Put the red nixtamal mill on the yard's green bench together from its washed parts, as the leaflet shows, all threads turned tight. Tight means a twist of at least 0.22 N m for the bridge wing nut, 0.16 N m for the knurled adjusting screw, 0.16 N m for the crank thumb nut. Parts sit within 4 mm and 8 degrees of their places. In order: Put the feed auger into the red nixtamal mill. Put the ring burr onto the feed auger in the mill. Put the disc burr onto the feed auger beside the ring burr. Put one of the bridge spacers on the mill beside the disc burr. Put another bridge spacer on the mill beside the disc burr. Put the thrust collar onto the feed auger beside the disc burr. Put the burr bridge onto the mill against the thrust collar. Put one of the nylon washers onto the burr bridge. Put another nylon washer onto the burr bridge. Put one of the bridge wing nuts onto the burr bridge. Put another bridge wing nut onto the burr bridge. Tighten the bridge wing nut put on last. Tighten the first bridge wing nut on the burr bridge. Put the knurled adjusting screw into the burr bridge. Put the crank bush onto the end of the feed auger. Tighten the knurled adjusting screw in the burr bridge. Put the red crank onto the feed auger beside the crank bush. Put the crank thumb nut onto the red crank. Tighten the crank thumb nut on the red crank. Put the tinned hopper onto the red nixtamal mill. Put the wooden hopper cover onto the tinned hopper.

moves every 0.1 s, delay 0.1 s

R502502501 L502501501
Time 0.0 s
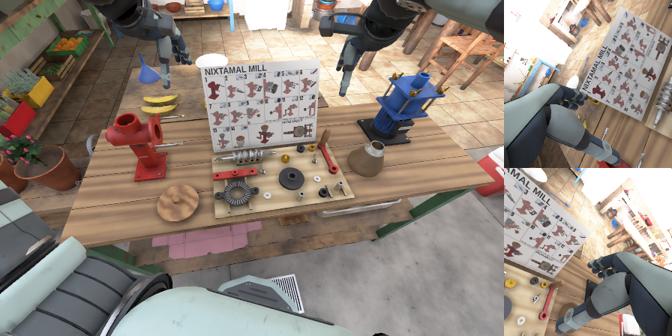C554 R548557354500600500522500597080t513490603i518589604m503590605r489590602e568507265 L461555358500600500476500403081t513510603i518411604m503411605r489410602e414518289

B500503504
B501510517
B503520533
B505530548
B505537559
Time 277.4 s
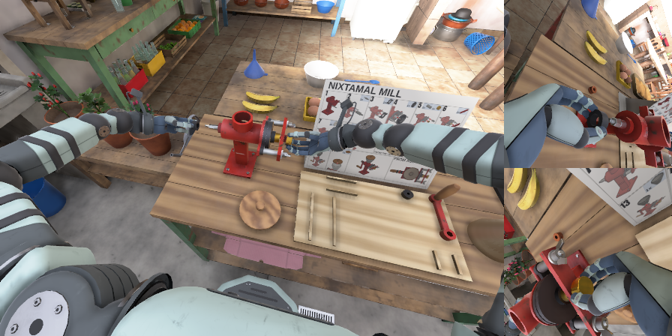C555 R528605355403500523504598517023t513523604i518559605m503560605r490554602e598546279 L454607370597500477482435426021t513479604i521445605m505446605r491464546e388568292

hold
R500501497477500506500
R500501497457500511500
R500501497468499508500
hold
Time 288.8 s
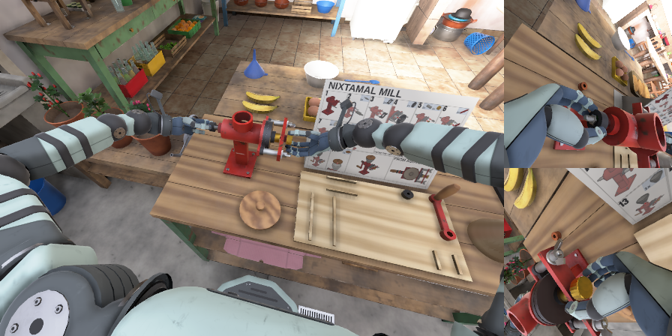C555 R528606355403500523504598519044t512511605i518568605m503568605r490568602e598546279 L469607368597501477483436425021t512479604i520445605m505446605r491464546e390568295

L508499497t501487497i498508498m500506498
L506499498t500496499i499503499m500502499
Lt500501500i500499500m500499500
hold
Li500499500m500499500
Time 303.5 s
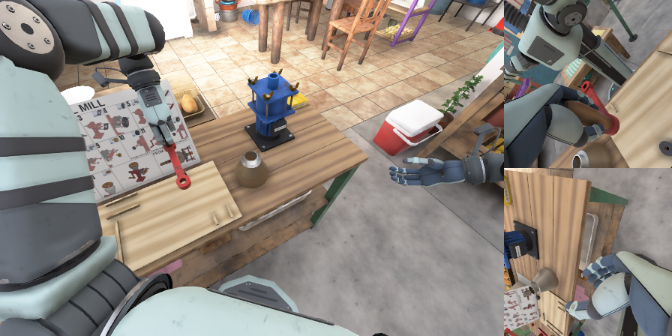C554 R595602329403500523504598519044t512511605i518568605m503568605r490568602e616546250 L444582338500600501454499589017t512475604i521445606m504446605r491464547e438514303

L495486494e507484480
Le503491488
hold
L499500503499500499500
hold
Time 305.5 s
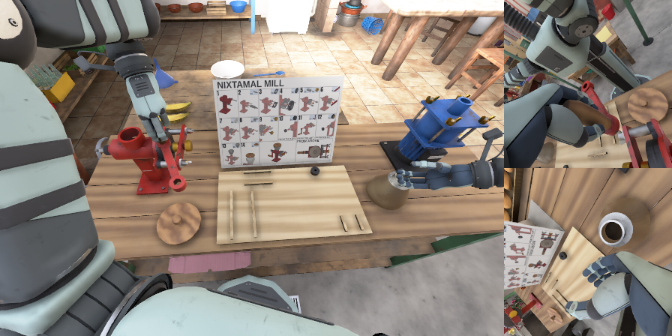C554 R601602326403500523504598519044t512511605i518568605m503568605r490568602e623548247 L448576333500600499454500589017t512475604i521445606m506446605r491464547e448511296

B481549558
B483544550
B485537542
B489529534
L490499494500500499500 B492522525
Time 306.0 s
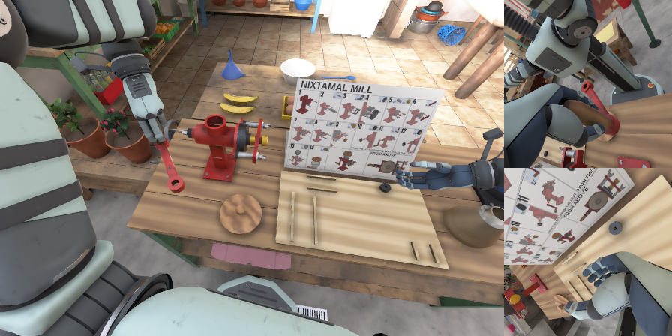C555 R598603325403499523503598518044t512511605i518568605m503568605r490568602e617546243 L445576331499600499454501589017t512475604i521445606m506446605r491464547e439509291

B495513514
hold
hold
hold
hold
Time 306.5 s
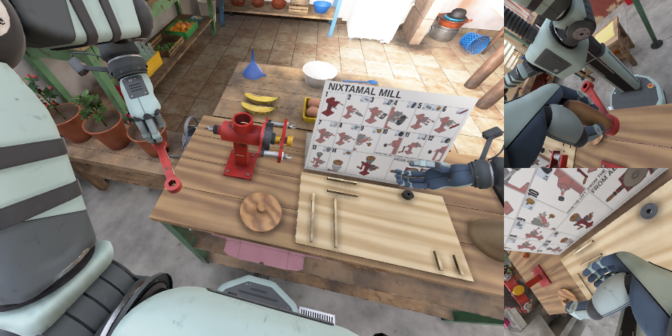C555 R598602325403499523504598519044t512511605i518568605m503568605r490568602e619546243 L445576331500600499454501589017t512475604i521445606m506446605r491464547e443509292

L495499497
hold
hold
hold
hold
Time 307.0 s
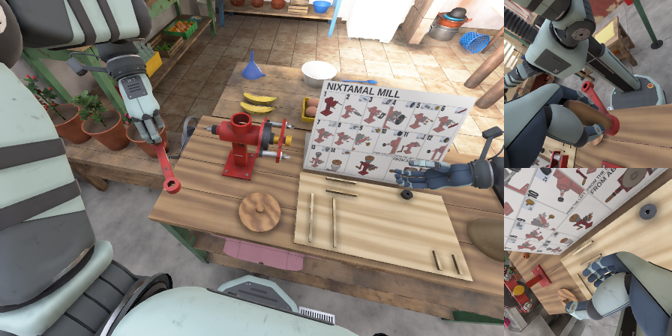C555 R598602325403500523504598519044t512511605i518568605m503568605r490568602e620546243 L445576331500600499454501589017t512475604i521445606m506446605r491464547e443509292

hold
L499505507502507500500
L500512516503515500500
L501515520504518500500
L502515521504519501500
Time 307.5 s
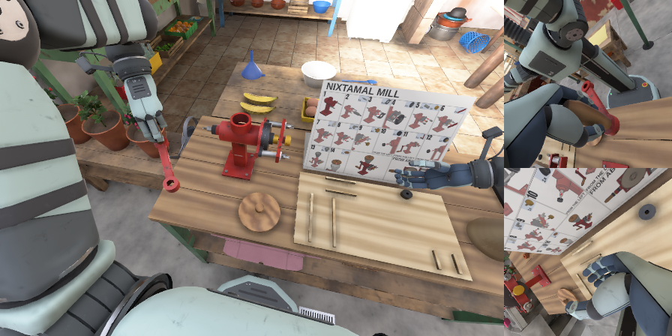C555 R598602325403500523504598519044t512511605i518568605m503568605r490568602e620546243 L445579335500600501464499593017t512475604i521445606m506446605r491464547e446511295

L501514520505519501500
L501513519505518500500
L500513518505518500500
L499512518506518500500
L500511517506518499500
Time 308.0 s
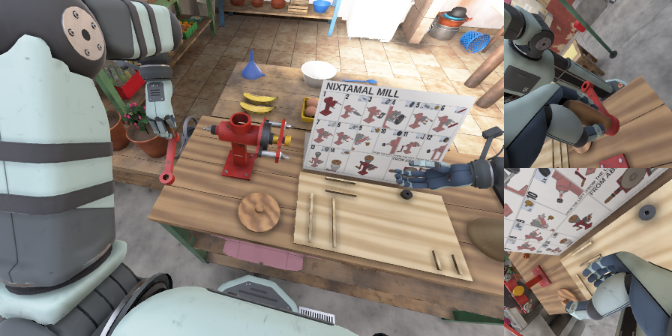C555 R598602325403500523504598519044t512511605i518568605m503568605r490568602e620546243 L446588346501600510499490600017t512475604i521445606m506446605r491464547e453516301

L500510516507518499500i496518493
L499509514507517498500
L498507513508516498500
L497505512508516497500
L497504511509517496500
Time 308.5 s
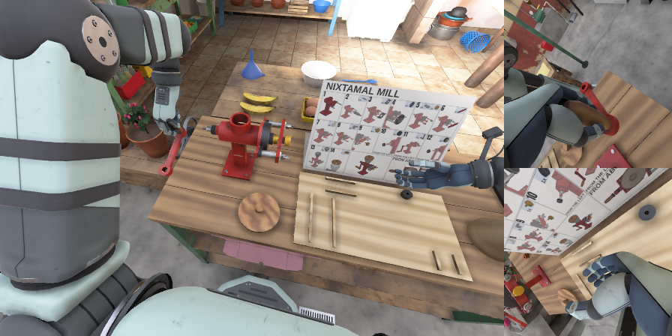C555 R598602325403500523504598519044t512511605i518568605m503568605r490568602e619546243 L447594357510597522533476591017t513475604i519445606m505446605r491464547e453517302

L497503509509516496500
L496502508509515495500
L496501507509515494500
L496500507509516494500
L495499506508515493500
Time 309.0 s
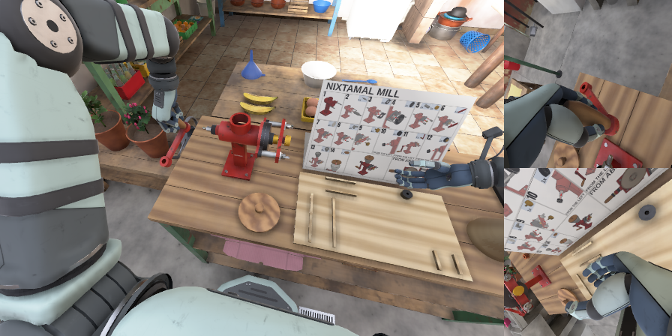C555 R598602325403500523504598519044t512511605i518568605m503568605r490568602e619546243 L446596362525591532553459575017t513475604i519445606m505446605r491464547e447515299

L495498505508515492500t503476491i499518493
L495497503508514492500
L495496502508514491500
L494494502508514490500
L494494501507514489500
